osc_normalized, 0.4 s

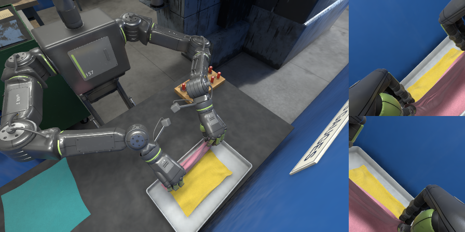R 646 -24 100, 18 2 -98, 96 20 18, 0, tips 15 32 124, 20 47 124, 4 46 125, -12 47 122, -27 49 109. L 627 156 110, 18 -4 -98, -96 19 -19, 0, tips 16 -35 123, 20 -49 125, 4 -45 125, -13 -47 121, -27 -49 110. Base. Camera 755 -117 705, -44 35 -83, 64 77 -1

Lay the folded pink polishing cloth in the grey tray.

[0.110, 0.003, -0.078, 0.007, -0.019, 0.001, 1.00, 0.000, 0.000, 0.000, 0.000, 0.000, 0.000, 0.000, 0.000, 0.000, 0.000, 0.000, 0.000, 0.000, 0.000, 0.000, 0.101, -0.001, -0.091, 0.001, -0.015, 0.000, 1.00, 0.000, 0.000, 0.000, 0.000, 0.000, 0.000, 0.000, 0.000, 0.000, 0.000, 0.000, 0.000, 0.000, 0.000, 0.000, 0.000, 0.000, 0.000]
